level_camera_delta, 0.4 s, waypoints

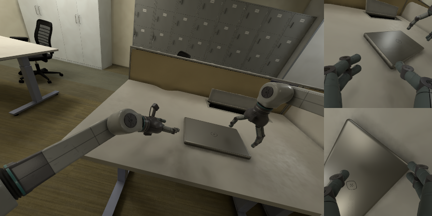R 470 368 476, 3 100 9, 52 6 -85, 112, tips 0 -65 145, 12 64 147, -12 64 147. L 101 372 455, 73 41 54, 67 -26 -70, 66, tips 0 43 146, 12 -40 147, -12 -40 147. Camera 454, 10 52 85, 98 -18 0

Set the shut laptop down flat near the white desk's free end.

R573522512491553509501t500501500i500500500m500500500 L500500500500500500501t500500500i500500500m500500500
